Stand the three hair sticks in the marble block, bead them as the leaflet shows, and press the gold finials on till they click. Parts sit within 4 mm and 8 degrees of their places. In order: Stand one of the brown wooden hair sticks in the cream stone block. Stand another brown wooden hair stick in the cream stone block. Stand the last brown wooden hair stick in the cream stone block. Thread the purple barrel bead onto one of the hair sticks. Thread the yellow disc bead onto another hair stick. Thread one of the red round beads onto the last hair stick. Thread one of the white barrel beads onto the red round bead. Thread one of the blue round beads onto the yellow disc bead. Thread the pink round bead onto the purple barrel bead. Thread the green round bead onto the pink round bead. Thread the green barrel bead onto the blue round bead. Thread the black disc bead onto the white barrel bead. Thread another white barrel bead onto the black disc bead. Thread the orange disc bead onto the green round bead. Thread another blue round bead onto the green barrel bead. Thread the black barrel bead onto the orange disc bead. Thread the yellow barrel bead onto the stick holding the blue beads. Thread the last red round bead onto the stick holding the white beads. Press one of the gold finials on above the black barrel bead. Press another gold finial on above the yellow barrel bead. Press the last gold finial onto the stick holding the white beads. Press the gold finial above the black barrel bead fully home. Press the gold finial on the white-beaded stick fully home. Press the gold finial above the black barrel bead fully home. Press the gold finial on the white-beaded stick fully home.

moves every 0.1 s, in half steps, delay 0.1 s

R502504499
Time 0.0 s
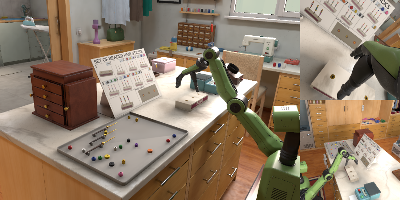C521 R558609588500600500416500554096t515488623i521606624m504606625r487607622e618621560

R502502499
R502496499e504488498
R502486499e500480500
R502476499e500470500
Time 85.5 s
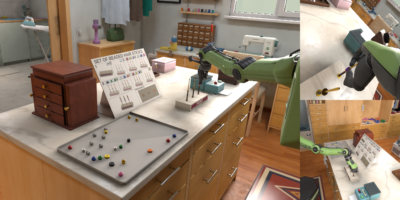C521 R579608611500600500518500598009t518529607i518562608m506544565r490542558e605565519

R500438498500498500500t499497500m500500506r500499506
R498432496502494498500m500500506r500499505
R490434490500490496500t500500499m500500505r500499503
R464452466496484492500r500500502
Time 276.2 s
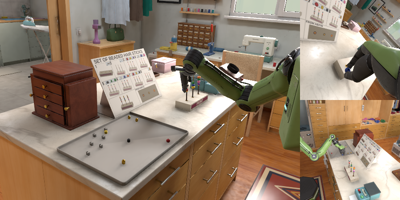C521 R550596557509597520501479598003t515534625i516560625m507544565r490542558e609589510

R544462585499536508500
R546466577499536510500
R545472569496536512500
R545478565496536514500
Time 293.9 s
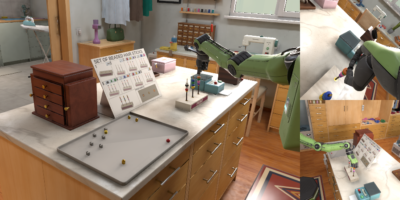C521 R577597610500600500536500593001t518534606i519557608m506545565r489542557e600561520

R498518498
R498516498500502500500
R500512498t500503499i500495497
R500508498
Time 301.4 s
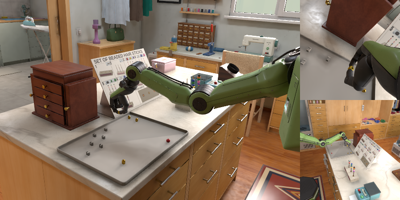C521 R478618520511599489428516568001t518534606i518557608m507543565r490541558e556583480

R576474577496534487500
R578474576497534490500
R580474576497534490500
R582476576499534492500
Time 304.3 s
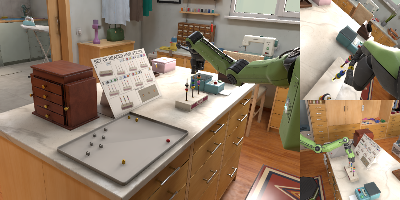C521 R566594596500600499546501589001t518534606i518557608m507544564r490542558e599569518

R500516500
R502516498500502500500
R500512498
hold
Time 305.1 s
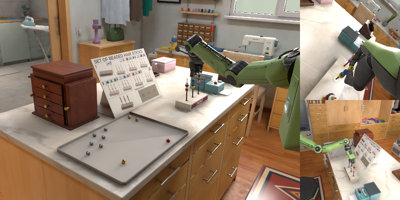C521 R566597596500600499546501589001t518534606i518557608m507544564r490542557e598570517

R500514498500502500500
R498516498
R498514498
R500512498500502500500
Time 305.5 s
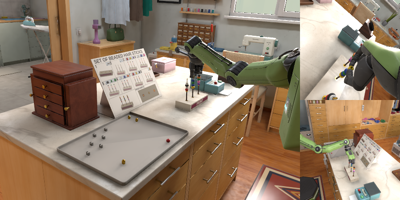C521 R566599596500600499547501588001t518534606i518557608m507544564r490543557e598571517

R502508498
hold
hold
hold
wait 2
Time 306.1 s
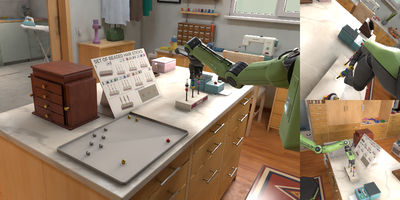C521 R566600596500600499548501588001t518534606i518557608m507544564r490543557e598571517

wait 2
Rt500502499i500498499
R500500498t499500500i500499500
R500498498t500498500i500501500
R500494498t500497500i499503500
R500480498502498500500t501496500i500504500
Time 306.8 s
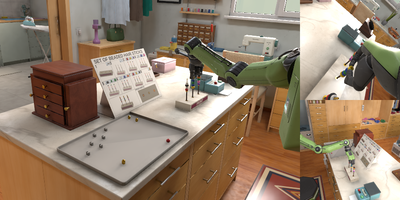C521 R566599596500600499548501588003t518533607i518558608m507544564r490543557e599571517

R500466500502494500500t500495501i499506500m500500503r500499502
R502456500500492500500t500498500m500499506r500499505
R502454498500492500500m500499507r500499505
R500470498m500500506r500499505
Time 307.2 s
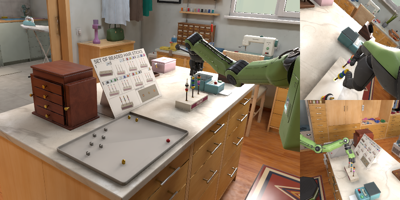C521 R566592596500600500544500590010t518528607i518564608m507543568r490542560e599568518

Rr500499504
Rm500500503r500499503
Rr500499502
hold
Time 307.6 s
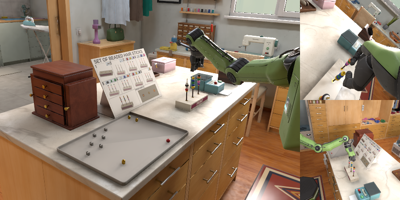C521 R566589596500600500543500590010t518529607i517565608m507543574r490540565e599567518

hold
hold
hold
R502504498
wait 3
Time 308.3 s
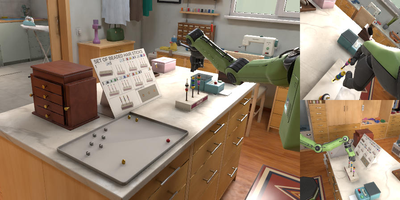C521 R566589596500600500543500590010t518529607i517565608m507543574r490540566e599568518

Rt500500501i500501502
Rt500494509i498509510
Rt501482516i497524516
Rt500470516i498533513
Rt499470508i500527505
Rt498478501i501513500
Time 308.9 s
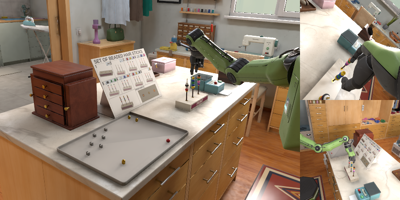C521 R566589596500600500543500590049t518505624i514595626m507543574r490540566e599568518

Rt497489498i501506498
Rt498494499
hold
R500502498
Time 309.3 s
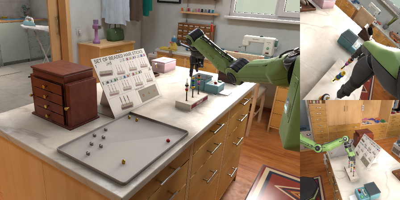C521 R566589596500600500543500590069t515488623i515601625m507543574r490540566e599568518

hold
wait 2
R490500488501492496500t500509501i500497500
R479498477501484494500t500516501i500489500
R465496463501476490500t500515501
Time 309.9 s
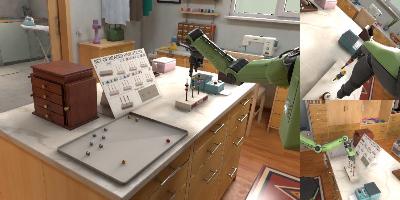C521 R564589594502600500538499592058t515497624i515596627m507543574r490540566e599569518

R458498454502470486500t500512500
R455502445502468484500t500513500i500492499
R454506441502466484500t499513500i499488500
R456510437502464484500t500512500i500487500
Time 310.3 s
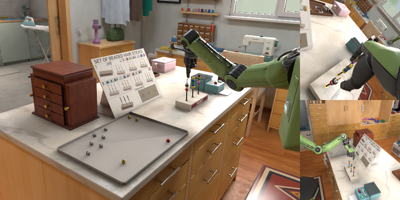C521 R555589583512599504516494599035t515513624i515583625m507543574r490540566e598576515

R459516434500464484500t500510500i500488500
R461522430498466486500t500508500i500488500
R464524428498466486500t500508500i500490500
R466526425498464486500t500502500i500495500
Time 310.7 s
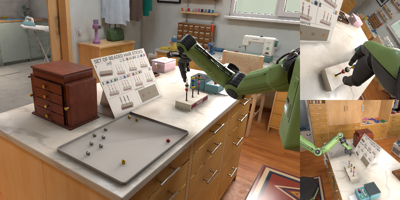C521 R548592569522597509489493599016t515524625i515568626m507543574r490540566e598584511

R467530421498464486500t500503500i500497500
R469532419498464488500i500497499
R469532417497464490500t501507498i501493498m500500498r500501498
R470532415497464492500t500502500i500498500m499500500r500501500
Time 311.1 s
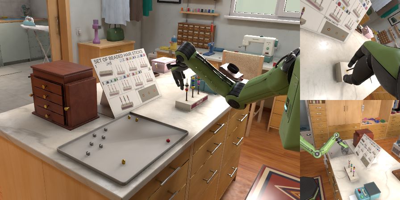C521 R542598552528595516463496593010t515528624i516563625m507543574r490540565e598593505

R472534413497462492500t500504499i500496500m500500499r500500499
R472534411497462493500t500504499i500496499m500500497r500500497
R474534410497462495500t500499500i500503500m500501501r500500501
R475532406496462497500i499505501r500500502
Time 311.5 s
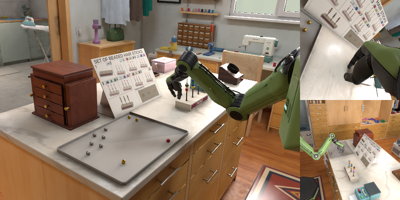C521 R537605534527594522439499579005t515532623i516560624m507543572r490541563e599602497

R475534404496462499500
R476534402494462501500
R478534402494462501500
R478536398493462503500
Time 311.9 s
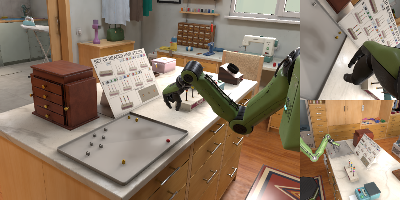C521 R532611514520594526419501559011t515529624i515565625m506544574r490540566e599612485

R480538398493464505500
R482540400491466507500
R483542409493468505500
R487538432495474503500
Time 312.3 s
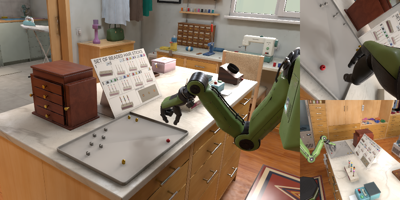C521 R529619494510596525407500537011t515529624i515565625m506544574r490540566e601620469

R492532456498482502500
R495520477498490500500
hold
hold
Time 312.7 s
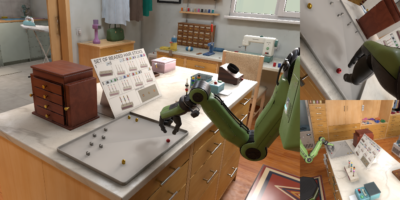C521 R527623489507597525404500528011t515529624i515565625m506544574r490540566e603623463

hold
hold
hold
R498502502
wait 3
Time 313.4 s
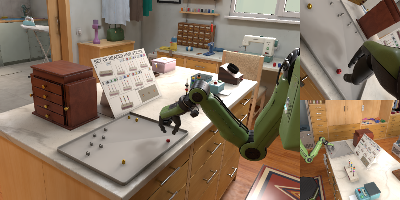C521 R527623489507597525404500528011t515529624i515565625m506544574r490540566e603623463

R499520494500498500500
R497536492500494500500
R499542492500494500500
R499536496
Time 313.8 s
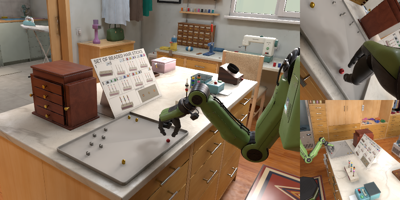C521 R527627488507597525403500526011t515529624i515565625m506544574r490540566e606624461

R498524498
hold
R500504498
hold
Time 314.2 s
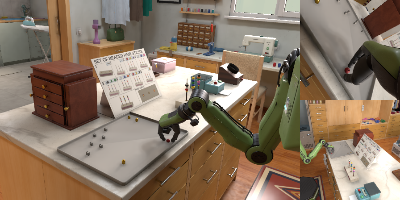C521 R527631488507597525403500525011t515529624i515565625m506544574r490540566e607624460

Rt500503500i501496500
Rt500504500i501495500
Ri501494500
Rt500503501i501494500
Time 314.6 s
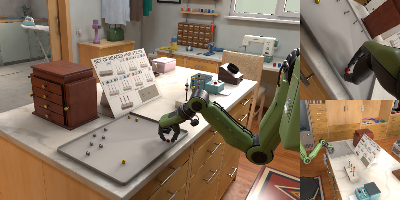C521 R527631487506597525403500525006t515532624i516562626m506544574r490540566e607624460

Rt500503501i501494500
Rt500499500i500497499
Rt500504498i500494498m500500499r500500499
Rt501507497i501493497m500500497r500500497
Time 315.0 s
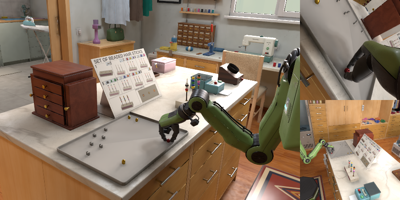C521 R527631487506597525403500525005t515531625i516559626m506544574r490540566e607624460

R500500500t501507498i501495498
R500482500t501505499i501496499m500500497r500500497
R499458504500504500500t500505499m500500497r500500497
R502442527504512501500m500500497r500501498
